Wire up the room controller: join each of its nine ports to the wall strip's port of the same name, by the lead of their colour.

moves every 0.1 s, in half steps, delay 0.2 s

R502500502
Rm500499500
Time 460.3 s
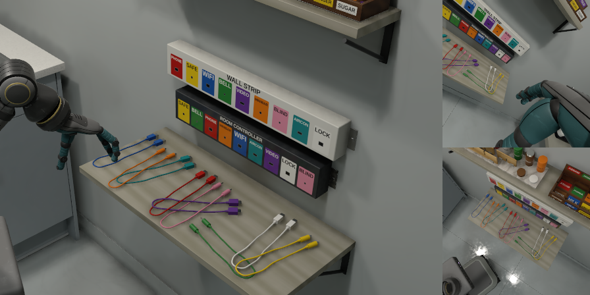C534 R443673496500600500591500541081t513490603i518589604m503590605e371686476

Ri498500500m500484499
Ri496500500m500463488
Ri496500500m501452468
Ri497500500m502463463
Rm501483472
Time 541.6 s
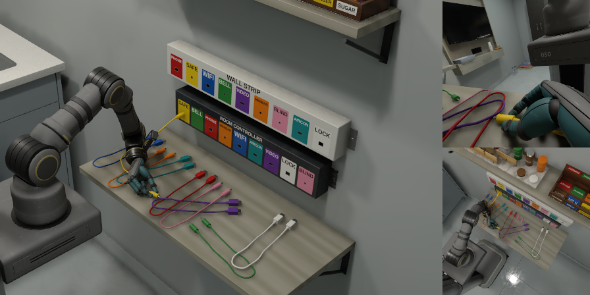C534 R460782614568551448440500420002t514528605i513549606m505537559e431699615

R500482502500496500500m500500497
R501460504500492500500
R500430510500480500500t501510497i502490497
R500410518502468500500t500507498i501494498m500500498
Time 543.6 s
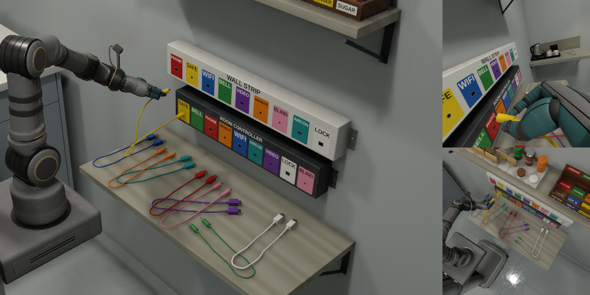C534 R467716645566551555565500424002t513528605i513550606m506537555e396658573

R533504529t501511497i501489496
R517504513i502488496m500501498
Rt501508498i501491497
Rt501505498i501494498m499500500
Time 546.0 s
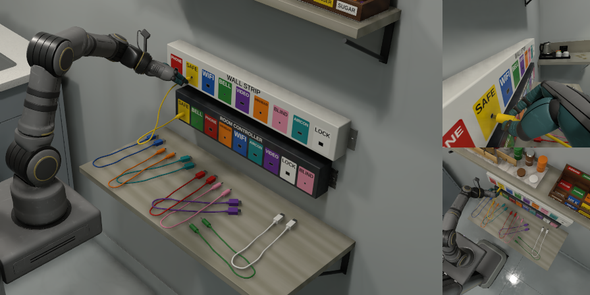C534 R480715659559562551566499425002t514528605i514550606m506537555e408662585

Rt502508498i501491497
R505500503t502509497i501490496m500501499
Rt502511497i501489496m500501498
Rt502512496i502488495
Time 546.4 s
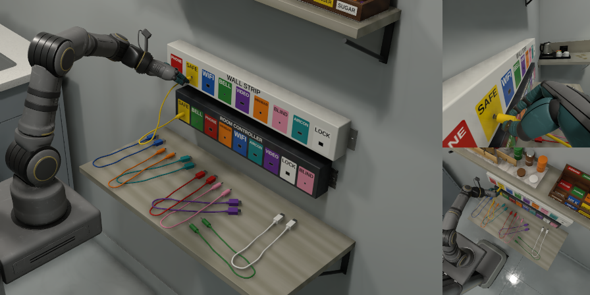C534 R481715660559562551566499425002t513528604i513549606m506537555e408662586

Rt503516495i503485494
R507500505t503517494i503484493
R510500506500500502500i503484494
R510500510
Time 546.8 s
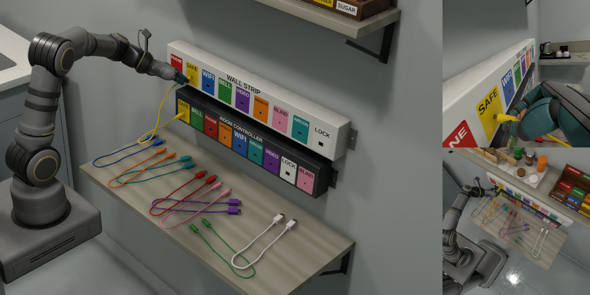C534 R481715660559562551566499425002t513529604i514549605m506538553e409662586

R510500510502500502500
hold
R508502508
hold
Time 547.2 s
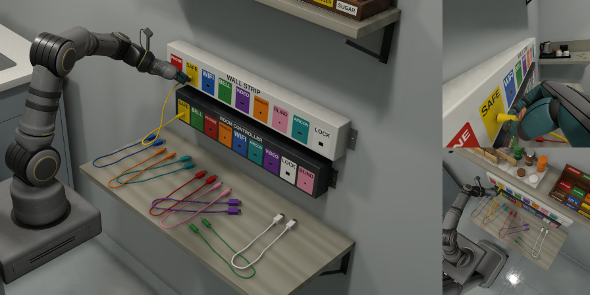C534 R482715661559562552566500425001t513530604i515549606m506538553e409662586

Rt505515495i501482493
R505502505
Rt505517493i502481491
R508502507t505520492i503480491
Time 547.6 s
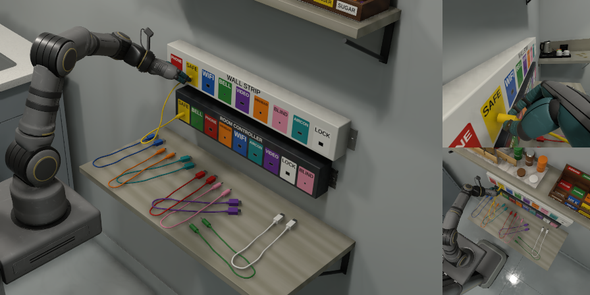C534 R482715661559562552566500425001t513529604i514549606m506538553e410663587

R510502508i504480491
R510502510
R508502508
Rt506520492
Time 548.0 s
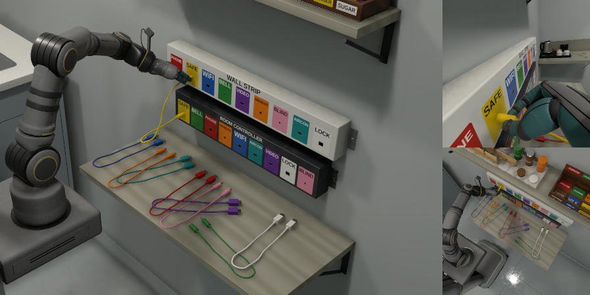C534 R482715661559562552566500425001t513529604i514549605m506538553e410663587

hold
hold
R502502502t503510497i502490497
R499500496t499500500i500499500
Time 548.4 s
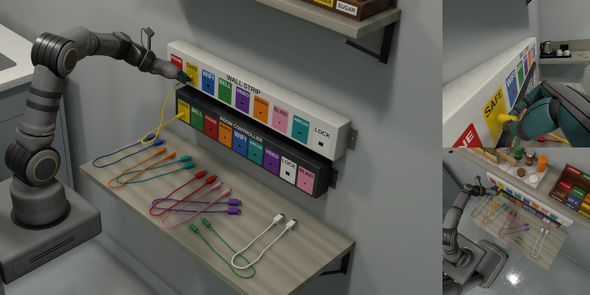C534 R483715662559562552566500425001t513529604i513549605m506538553e410663587

R497500497t500499500i500501500
Rt500498500i500501500
R500502498i499502499
Rt500498499i499502499
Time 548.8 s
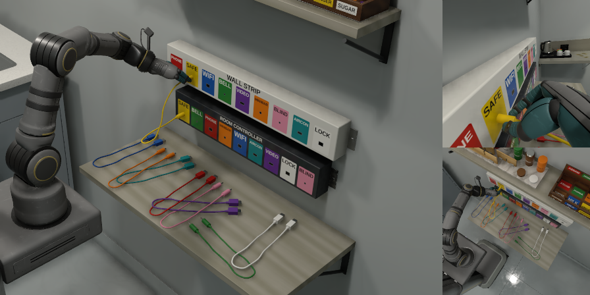C534 R482714661559562552566500425004t512527605i513551606m506538553e409662586

Rt500493500i499508499m500499503
R500496498i500508500m500498504
R494482491i500505500m500499506
R485470477m500500505
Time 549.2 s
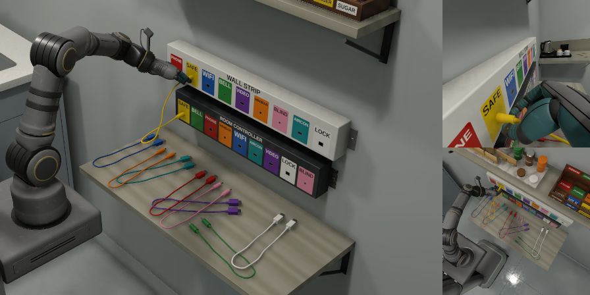C534 R482715661558562552566500425010t512524604i513555605m506537554e409662586

R473466444m500501505
R472476410500498500500
R495502384500496500500
R527532375502496500500
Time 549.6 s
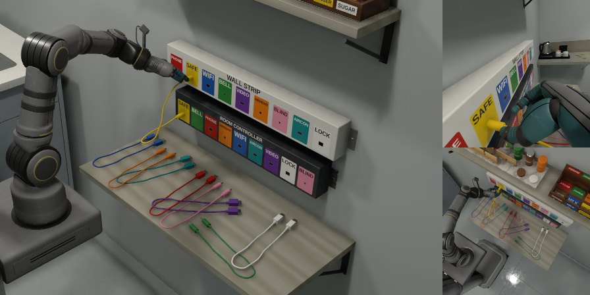C534 R479710655558562552566501425015t512520605i513559605m506537561e405660582

R559556378502496500500
R575568385500496500500
R584572391500494500500
R587574395502494498500
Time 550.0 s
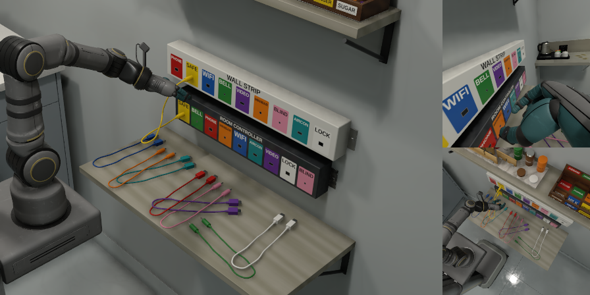C534 R484716634557561555569501427015t512520605i513559605m506537562e395658570

R590576396502494498500
R590576398
R590576396500494500500
R590576396500494500500
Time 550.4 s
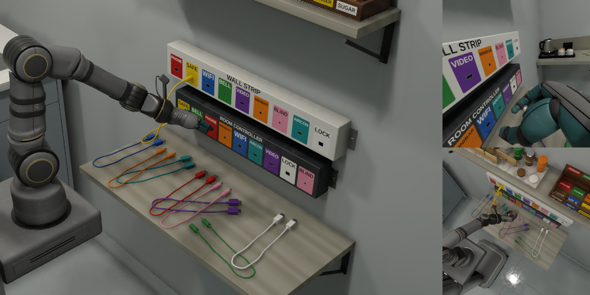C534 R499729615556560557571500430015t512520605i513559605m506537562e399658570

R590576396502494500500
R590574398502494498500e605536483
R590574400502494498500e607546464
R590574400502494498500
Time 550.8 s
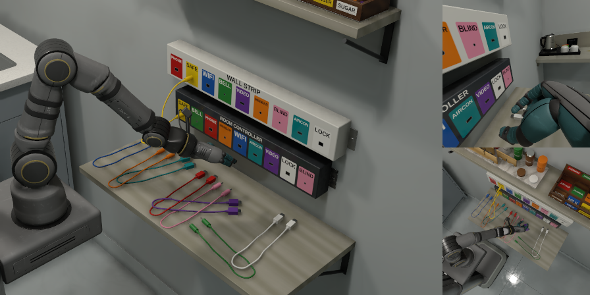C534 R515742597554560559573501432015t512520605i513559605m506537562e414661572

R593576401502494498500
R594576407503494495500
R591580420503494495500
R585580438
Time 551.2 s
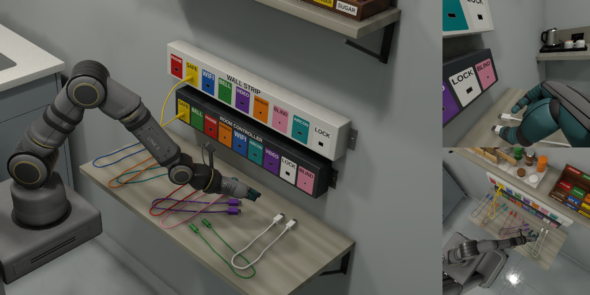C534 R531756579552559561576501435015t512520605i513559605m506537562e432670565

R570568466
R551554491500498498500
R530530506
R514512507
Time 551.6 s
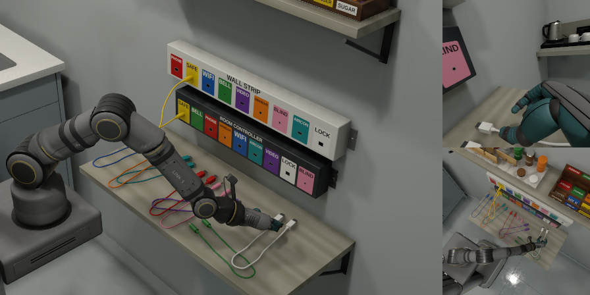C534 R545770569551558563577501437015t512520605i513559605m506537562e447685555

hold
hold
hold
hold
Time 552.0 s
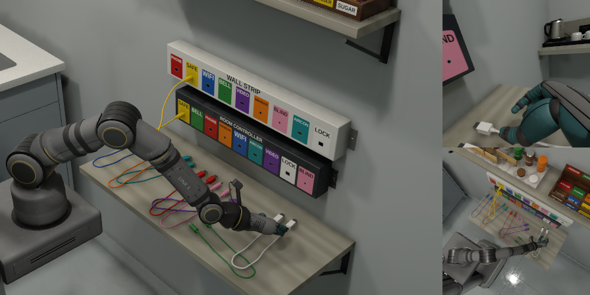C534 R547773570551558564578501437015t512520605i513559605m506537562e450690555

hold
R500498502
hold
R500498502
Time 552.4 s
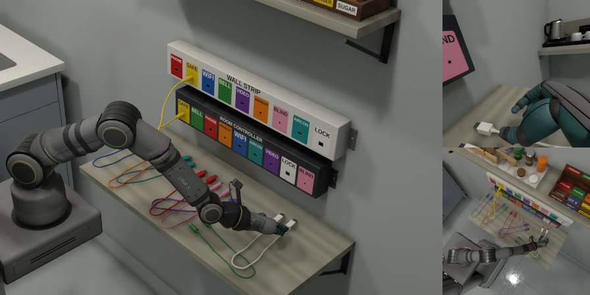C534 R548773570551558564578501437015t512520605i513559605m506537562e450690555

hold
hold
R506502509500498500500
R514506517500496498500
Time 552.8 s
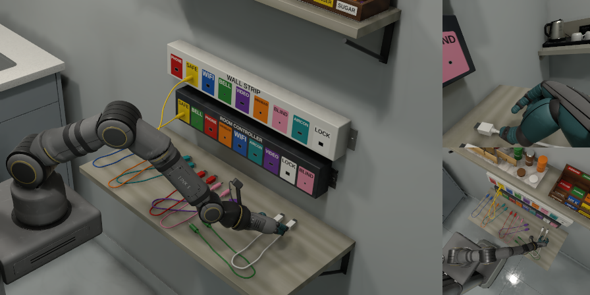C534 R548773570551558564578500437015t512520605i513559605m506537562e450690555

R525512531500494498500
R533518540500494498500
R534528542500494500500
R529538537
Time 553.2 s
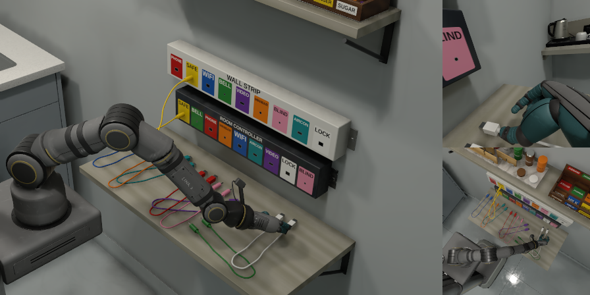C534 R550774573550557565579500439015t512520605i513559605m506537562e451692556

R520538524500498500500
R511532514
R506520509
R504510507
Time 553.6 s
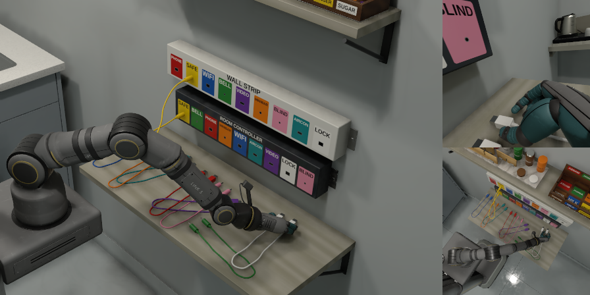C534 R555780579548557566581500441015t512520605i513559605m506537562e455699558

R503502505
hold
hold
Rt500503500i500498500
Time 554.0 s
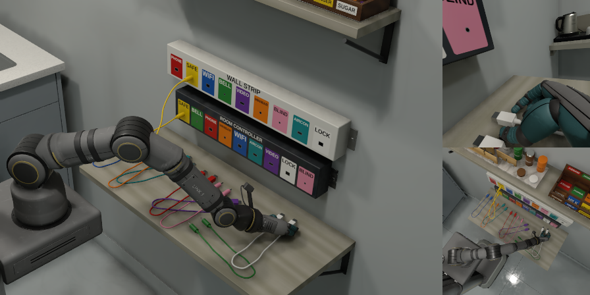C534 R556782580549557566581500441015t512520605i513559605m506537562e456702559

Rt500505500i500496500
Rt500505500
Rt500505500i500496500
Rt500505500i500496500
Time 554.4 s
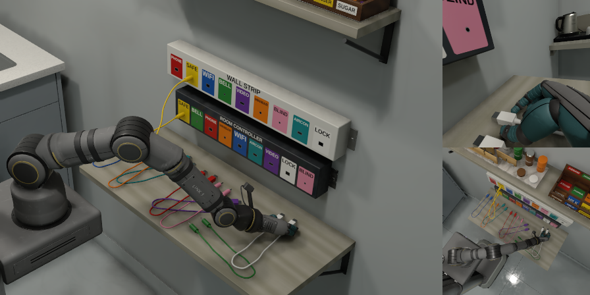C534 R556782580549557566581500441011t513523605i513556605m506537562e456702559

Rt500504500i500496500
Rt500505500i500495500
Rt500504499i500496499
Rt501511496i502489496m500500498
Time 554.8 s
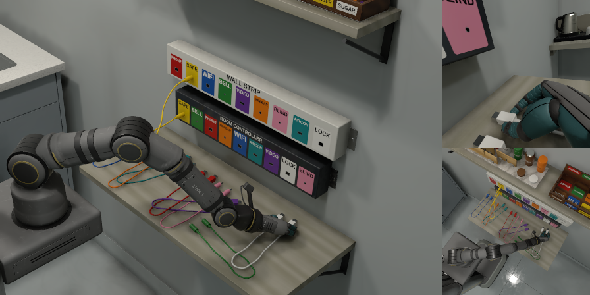C534 R556782580549557566581500441006t513527605i513553606m506537562e456702559

Rt502518493i503483493m500500497
Rt502518493i503483493
Rt502519493i503482493m500500497
hold
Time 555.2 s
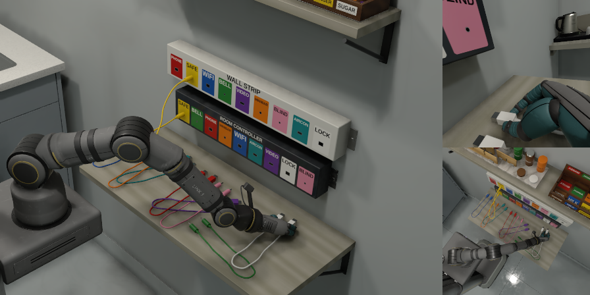C534 R556782580549557566581500441003t513528604i513551605m506537560e456702559

Rm500500497
hold
hold
Rm500500498
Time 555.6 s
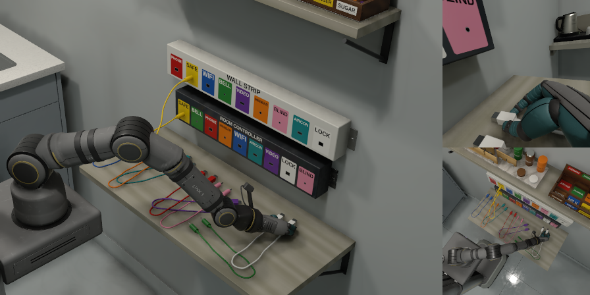C534 R556782580549557566581500441003t513528604i513551605m506537557e456702559

R500500500
hold
Rm500500498
R500500500
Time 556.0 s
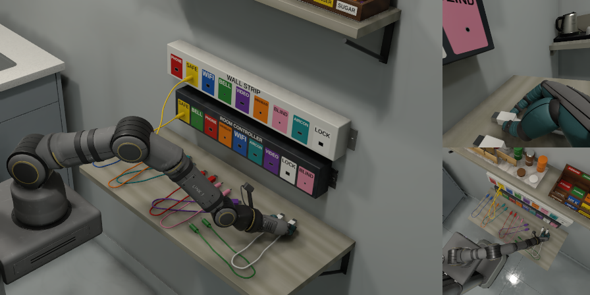C534 R556782580549557566581500441003t513529604i513551605m506537555e456702559

hold
hold
R492484493
R485466487
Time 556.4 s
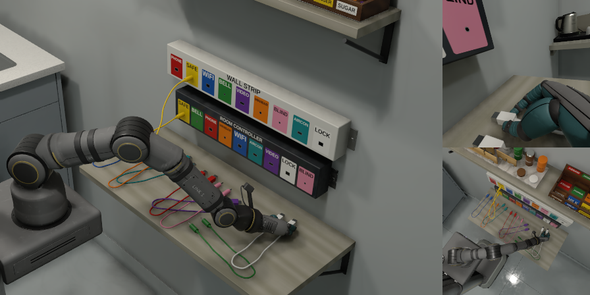C534 R556782580549557566581500441003t513529604i513551605m506537553e456702559

R471436482
R461414480500504500500
R445394482498508500500
R433386484498512502500
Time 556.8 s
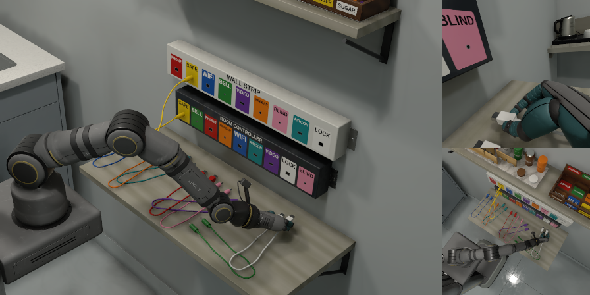C534 R553775578549557566580500441003t513529604i513551605m506537553e454697558

R415390488497516503500
R411404497497518503500
R448432526497516503500
R500462555498512502500
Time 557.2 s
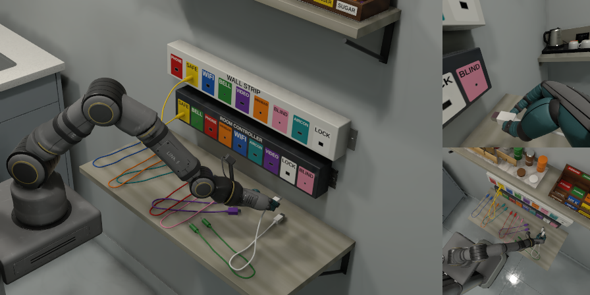C534 R540756575554558561575499434003t513529604i513551605m506537553e441678560

R535488564
R541502554
R527504531
hold
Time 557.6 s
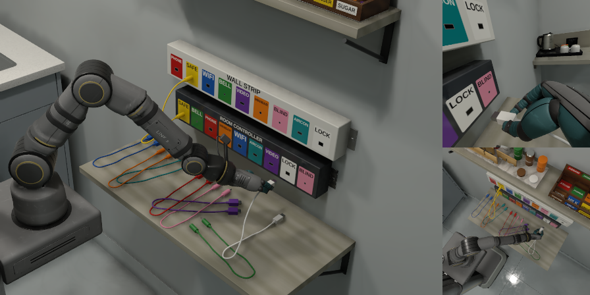C534 R539749583557560557571500429003t513529604i513551605m506537553e434671569

hold
hold
hold
hold
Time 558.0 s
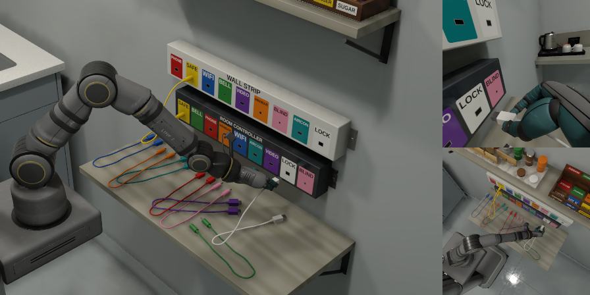C534 R542750586557560557571500429003t513529604i513551605m506537553e436673572

hold
hold
hold
R502500502
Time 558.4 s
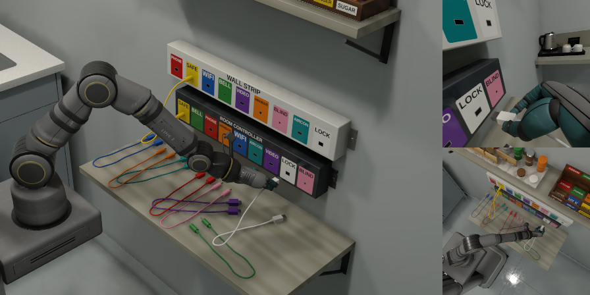C534 R542750586557560557571500429003t513529604i513551605m506537553e436673572

R510498508499502504500t502522491i504479491
R518498516497504507500t502523490i504478490
R524498523495506507500
R524498525
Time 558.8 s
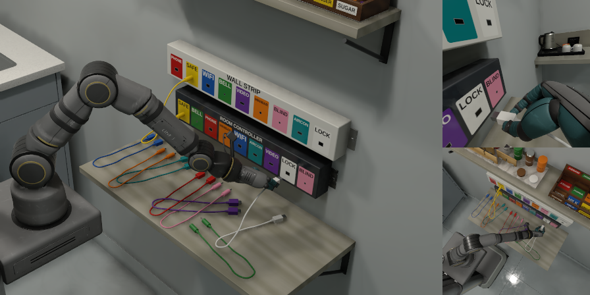C534 R543750586557561556570500429003t513529604i513551605m506537553e437673572

R519496522498504502500
R514496515498502502500
R510498510
R508500508
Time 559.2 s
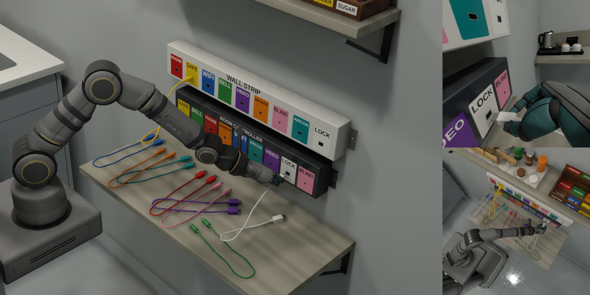C534 R547750590556563554568501427002t511529604i515552605m506537553e438676579

R506500507t506522491
hold
hold
R503500503
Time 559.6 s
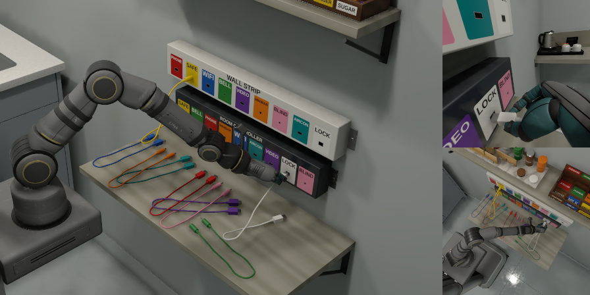C534 R548749591556564553568501427002t510530604i515552605m506537553e438677581

hold
hold
R498500500t508522491
R495500497
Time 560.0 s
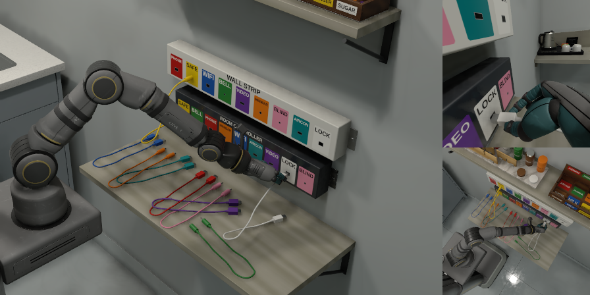C534 R548749591556564553568501427002t511530604i515552605m506537553e438677581

R496500493
R498500492
R501498496
R504498501
